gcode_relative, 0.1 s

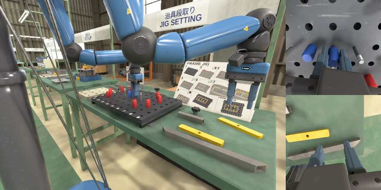R 397 -500 162, 0 0 -100, 0 -100 0, 42. L 441 33 79, 0 0 -100, -20 -98 0, 23. Base. Camera -103 -557 306, 69 66 -29, 69 -72 0

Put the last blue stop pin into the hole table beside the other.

T1 G91 G1 X0.0 Y0.0 Z0.0 A0.0 B0.0 C0.0 S42.8
T2 G91 G1 X-0.2 Y0.2 Z-4.8 A0.0 B0.0 C0.0 S0.0
